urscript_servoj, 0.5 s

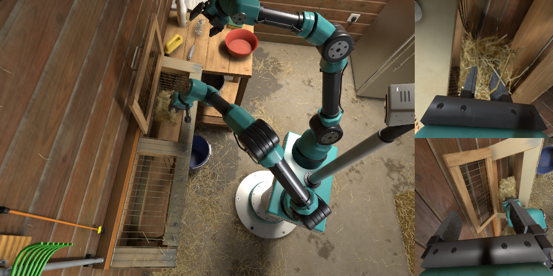R joints -20 20 67 -22 59 -86, 691 -236 1396, 64 16 -75, -73 -18 -66, 94. L joints -30 49 86 -61 50 2, 752 -25 1043, 50 20 -84, 77 35 54, 27. Camera 427 527 2135, 10 -39 -92, -94 -34 4
servoj([-0.3460, 0.3437, 1.1680, -0.3843, 1.0289, -1.4965]) # right
rq_move(0) # right
servoj([-0.5159, 0.8555, 1.4987, -1.0580, 0.8640, 0.0289]) # left
rq_move(182) # left

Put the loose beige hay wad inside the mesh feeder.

servoj([-0.3456, 0.3439, 1.1676, -0.3834, 1.0291, -1.4973]) # right
servoj([-0.5097, 0.9057, 1.4719, -1.1149, 0.9319, -0.0510]) # left
rq_move(204) # left
